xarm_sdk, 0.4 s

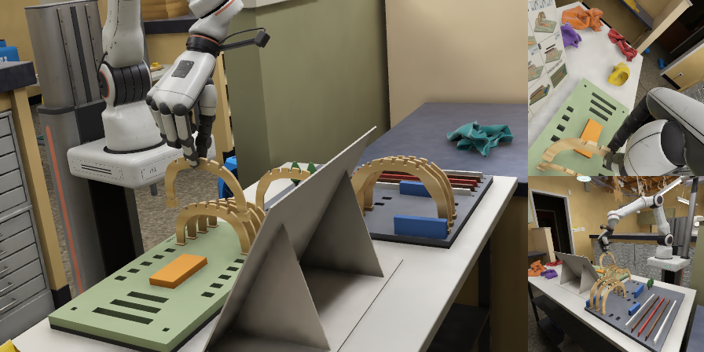R 585 -257 234, -9 8 -99, 8 -99 -8, 0, tips 21 55 176, 23 75 178, 9 65 89, -15 61 80, -31 59 73. Base. Camera 1502 -1082 575, -64 70 -31, 76 65 -10
arm.set_servo_cartesian([585.1, -257.1, 233.7, -175.2, 4.6, 5.1])
arm.set_gripper_position(0)
arm.move_thumb(21.1, 55.2, 176.3)
arm.move_index(23.2, 75.5, 178.3)
arm.move_middle(9.0, 64.6, 89.1)
arm.move_ring(-14.7, 61.2, 79.6)
arm.move_little(-30.9, 59.1, 72.5)
base.move(0.0, 0.0, 0.0)

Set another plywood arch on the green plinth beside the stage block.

arm.set_servo_cartesian([584.2, -275.4, 169.4, -174.9, 5.2, 4.8])
arm.set_gripper_position(2)
arm.move_thumb(23.2, 73.4, 170.0)
arm.move_index(26.3, 57.3, 171.4)
arm.move_middle(8.9, 63.9, 89.8)
arm.move_ring(-15.0, 61.7, 79.2)
arm.move_little(-30.0, 58.9, 73.1)
base.move(-0.1, -0.1, 0.0)
